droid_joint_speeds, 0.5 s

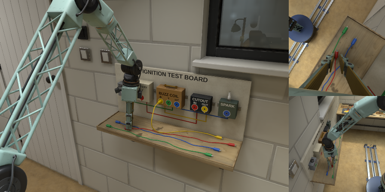R joints -1 38 104 6 42 -118, 771 36 36, -6 7 -100, 91 41 -3, 24. Torso joints 83. Camera -186 -646 706, 79 47 -39, 50 -86 -3

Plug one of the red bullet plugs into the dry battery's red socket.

[0.00, 0.03, 0.00, 0.00, -0.02, 0.00, 0.87, 0.000]
